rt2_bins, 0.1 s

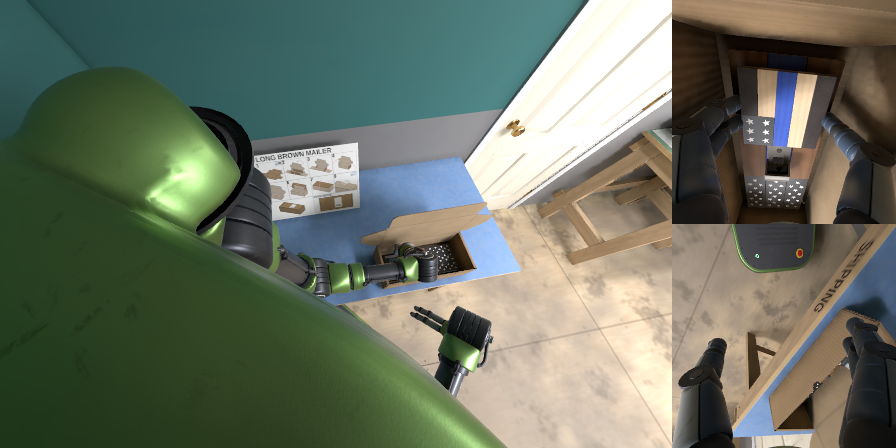R 292 -193 981, 5 28 -96, -2 96 28, 126, tips 0 -75 145, 12 74 146, -12 74 147. L 433 1 890, 0 0 -100, 65 76 0, 85, tips 0 50 145, 12 -52 146, -12 -52 146. Base. Camera 80 38 1778, 33 28 -90, 64 -77 0

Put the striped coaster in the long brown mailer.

0 128 128 128 128 128 128 0 128 128 128 128 128 128 128 128 128 128 128 128 128 128 128 80 128 131 128 128 125 128 128 125 128 128 128 128
